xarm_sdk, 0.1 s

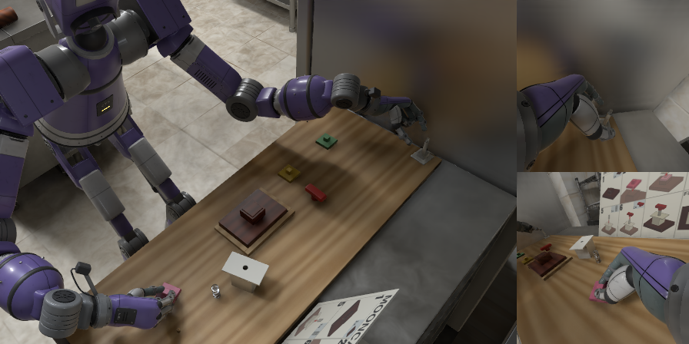R 530 -221 36, -24 71 -67, 95 32 0, 2, tips 16 34 124, 16 59 125, 6 44 72, -10 40 64. L 699 494 97, 77 -3 -64, -4 -100 0, 34, tips 15 -13 124, 15 -80 125, 6 -44 74, -10 -40 66. Base. Camera 1040 -403 973, -48 46 -75, 73 68 -5
right.set_servo_cartesian([530.2, -220.7, 35.7, 179.8, -48.2, 108.7])
right.set_gripper_position(20)
right.move_thumb(16.2, 34.1, 124.2)
right.move_index(16.1, 59.0, 125.5)
right.move_middle(6.2, 43.9, 72.1)
right.move_ring(-9.8, 39.9, 63.8)
left.set_servo_cartesian([699.4, 494.2, 96.9, -180.0, -50.0, -2.2])
left.set_gripper_position(303)
left.move_thumb(15.1, -12.9, 124.4)
left.move_index(14.8, -80.5, 125.4)
left.move_middle(6.1, -43.7, 74.1)
left.move_ring(-10.0, -40.2, 66.2)
base.move(0.0, 0.0, 0.0)

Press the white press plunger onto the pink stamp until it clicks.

right.set_servo_cartesian([530.4, -219.8, 43.7, 179.8, -48.2, 108.7])
right.set_gripper_position(0)
right.move_thumb(15.1, 38.9, 123.2)
right.move_index(16.0, 54.0, 124.3)
right.move_middle(6.2, 43.9, 69.1)
right.move_ring(-9.8, 39.9, 60.8)
left.set_servo_cartesian([699.4, 494.0, 96.7, -180.0, -50.0, -2.2])
left.set_gripper_position(301)
left.move_thumb(14.8, -12.7, 124.3)
left.move_index(14.8, -80.7, 125.4)
left.move_middle(6.1, -43.7, 74.2)
left.move_ring(-10.3, -40.2, 66.4)
base.move(-0.1, 0.0, 0.0)
